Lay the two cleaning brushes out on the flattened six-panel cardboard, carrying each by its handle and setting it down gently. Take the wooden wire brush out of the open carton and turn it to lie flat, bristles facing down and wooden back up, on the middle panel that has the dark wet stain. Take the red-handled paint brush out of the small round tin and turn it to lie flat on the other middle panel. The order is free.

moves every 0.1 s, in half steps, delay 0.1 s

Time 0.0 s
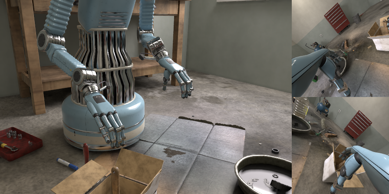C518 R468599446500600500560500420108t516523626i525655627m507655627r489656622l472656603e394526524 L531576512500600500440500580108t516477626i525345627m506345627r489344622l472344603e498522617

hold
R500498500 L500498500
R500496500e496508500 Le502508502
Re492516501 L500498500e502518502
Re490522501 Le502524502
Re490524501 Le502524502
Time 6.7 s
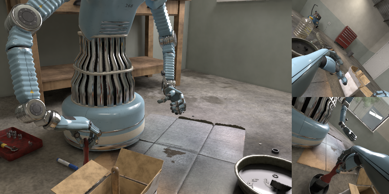C518 R443609452505600504580494560008t516578626i525602627m507604628r489597622l472601606e400504455 L523590508427517434433500574060t516449628i525373627m506373627r489372622l472369606e531529613

R511404507
R525410516504498496500e479422484
R551436532505498494500
R570464546507496491500
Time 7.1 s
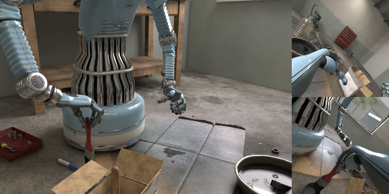C518 R448589454506600504579493561008t516578626i525602627m506604628r489597622l472601606e391484451 L523590508427517434433500574060t516449628i525373627m506373627r489372622l472369606e531529612

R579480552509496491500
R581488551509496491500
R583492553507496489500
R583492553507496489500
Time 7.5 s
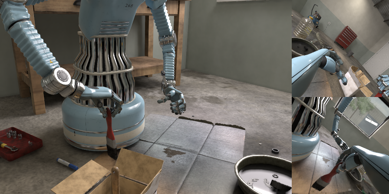C518 R465585466512599510577484562008t516578626i525602627m506604627r489597622l472601606e395485449 L523590508427517434433500574060t516449628i525373627m506373627r489372622l472369606e530529612

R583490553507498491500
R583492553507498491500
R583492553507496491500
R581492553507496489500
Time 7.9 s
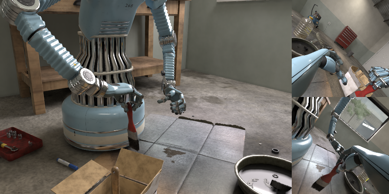C518 R485584478518597516574476563008t516578626i525602627m506604627r489597622l472601606e402492448 L523590508427517434433500574060t516449628i525373627m506373627r489372622l472369606e531529613

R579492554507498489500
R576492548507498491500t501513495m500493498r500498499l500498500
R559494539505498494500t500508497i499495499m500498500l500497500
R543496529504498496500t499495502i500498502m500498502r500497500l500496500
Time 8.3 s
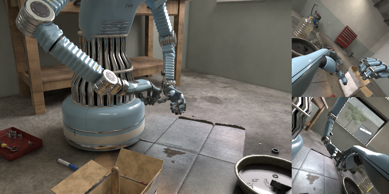C518 R502582490524595522570468563000t517588623i525596626m506597625r489597622l472600606e413500448 L523590508427517434433500574060t516449628i525373627m506373627r489372622l472369606e531529613

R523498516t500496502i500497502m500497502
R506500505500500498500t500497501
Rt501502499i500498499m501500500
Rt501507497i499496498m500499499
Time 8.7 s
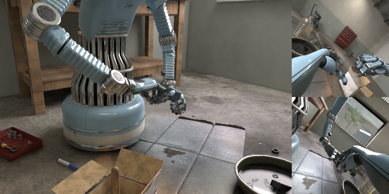C518 R506582493525594523569466564000t516583625i525594628m506594627r489594622l472597606e417503449 L523590508427517434433500574060t516449628i525373627m506373627r489372622l472369606e531529613

R500500500t500503499i500499499m500500499
Rt500499500i500501500m500501500
R495500486500506502500t500496502i500503501m500504501r500503501l500503501 L498506498503504494500t500512499i500488500m500488500r500489500l500488500
R489498461500518504500t500485504i502515502m500510502r500514502l500513501 L495516492509512485500t500519500i500476500m500479499r500481500l500478500
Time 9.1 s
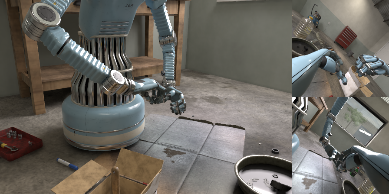C518 R506582492525594523570466563000t516584625i525595627m506595627r489594622l472597606e417503449 L523590508427518434433500574060t516449628i525373627m506372627r489372622l472369606e531529612

R481498439500528506500t500473504i501524501m500525501r500529501l499523503 L493522489512518479500t500522500i500479500m500474500r500478500l499474493
R478500428500532506500t500474503i500524501m500529500l500526501 L491526489516520475500i500486500m500484500l500488496
R477500422502534506500t500481501i499520499l500521498 L491528489516522473500t500513498i500492500m500492500r500491500
R475500420502536506500t500492500r500510498l501513497 L491528487516522473500t500509498r500495500
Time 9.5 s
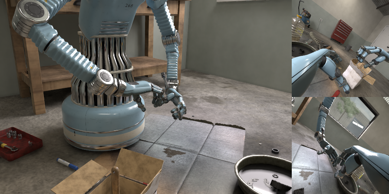C518 R502582478525595518583469546046t516559629i526620629m507622628r489621624l471622609e408501450 L521596506423536447444502583107t516471628i525349628m506346628r489348623l472343602e535528610

R475500418501538508500t500495499m500503499 L491528487516520475500
R475500420501536508500t500494498 L489526487516520475500
R477500420500536506500t500498498 L489528487516520473500t500500499
R477500420499536506500 L489530487516522473500t500499500
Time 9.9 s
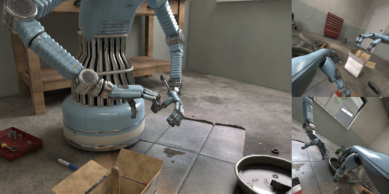C518 R496582460524596513594474521063t516549628i525628628m506628627r489629622l472631607e399498452 L519604504426557465458502591108t516478626i525344628m506345627r489344623l472344603e541527605

R477500420499536508500 L489530487516522473500
R477500422501536508500 L489530487516520475500
R477498420500538506500 L489530487516520475500
R477498418500538506500 L489532487516520473500
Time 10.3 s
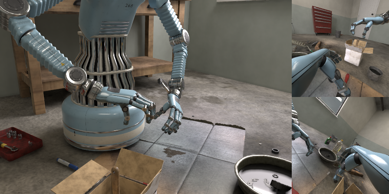C518 R491582442521597507598479493063t516549628i525628628m506628627r489629622l472631607e393496455 L516612502435574484474498596108t516477626i525344628m506345627r489344623l472344603e546527599

R477500420501536508500 L487532487516522473500
R477500420501536508500 L485534485516522475500
R477500420499536506500 L487534485516520475500
R477500418499536506500 L485536487516520473500
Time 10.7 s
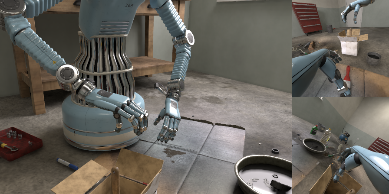C518 R486582423517598503593485466063t516549628i525628628m506628627r489629622l472631607e390497457 L514620500450587503488489599108t516477626i525344628m506345627r489344623l472344603e550528589

R477504414501534508500 L485538487516522473500
R476512410500532506500 L485538487514522475500
R479518419500524504500 L485540487514520475500
R485524439498512502500 L485542487516520473500
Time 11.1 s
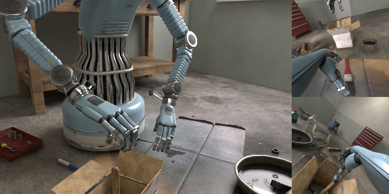C518 R480584404513599500582490444063t516549628i525628628m506628627r489629622l472631607e391499457 L512630498471593520501479598108t516477626i525344628m506345627r489344623l472344603e551529577

R491520463 L485542487516520473500
R497510484 L485542487516522475500
R500502494 L485538487514520475500
L487534489512518477500
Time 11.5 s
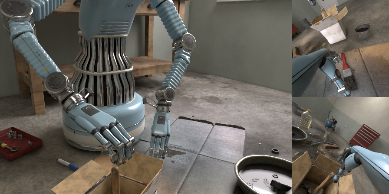C518 R478587396512599499580490441063t516549628i525628628m506628627r489629622l472631607e396500455 L510639496494594534511466593108t516477626i525344628m506345627r489344623l472344603e547531562

L489526493511512483500
R500498502 L496512496505506492500
L498502498
hold
